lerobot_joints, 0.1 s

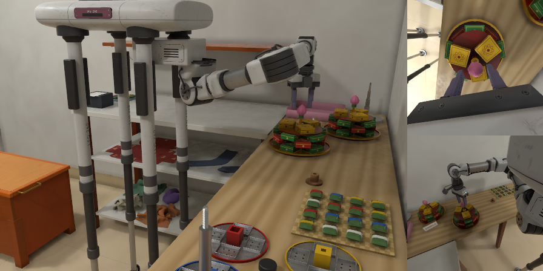R joints 34 108 -76 118 -69 93 -28, 596 196 172, 1 1 -100, 91 42 2, 52. Torso joints 564. Base. Camera 654 -1218 479, -29 91 -30, 95 31 1
{"j1.pos": 34.0, "j2.pos": 107.6, "j3.pos": -76.1, "j4.pos": 118.2, "j5.pos": -68.7, "j6.pos": 92.7, "j7.pos": -28.0, "grip.pos": 47, "t1.pos": 563.8, "forward.pos": 0.0, "left.pos": 0.0, "turn_left.pos": 0.0}

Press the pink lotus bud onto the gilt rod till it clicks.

{"j1.pos": 34.5, "j2.pos": 110.2, "j3.pos": -71.7, "j4.pos": 115.9, "j5.pos": -64.5, "j6.pos": 95.8, "j7.pos": -28.8, "grip.pos": 73, "t1.pos": 563.8, "forward.pos": -0.1, "left.pos": -0.1, "turn_left.pos": 0.0}
